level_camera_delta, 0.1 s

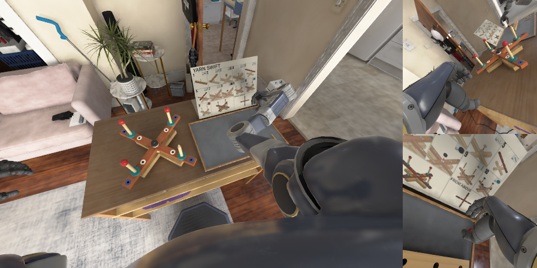R 334 587 606, -2 100 8, -17 -8 98, 38, tips 15 20 124, 24 73 125, 6 73 125, -10 41 66, -22 39 60. L -559 426 107, 21 91 35, -48 41 -78, 56, tips 15 -11 125, 21 -82 126, 4 -82 125, -13 -83 122, -27 -84 109. Base. Head -19 56. Camera 670, 0 83 56, 100 0 0

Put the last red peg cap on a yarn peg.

R536512511502501500501t500500500i499500500m500500500r500500500l500500500 L500500500t500500500i500500500r500500500l500500500 B500500500 E500500
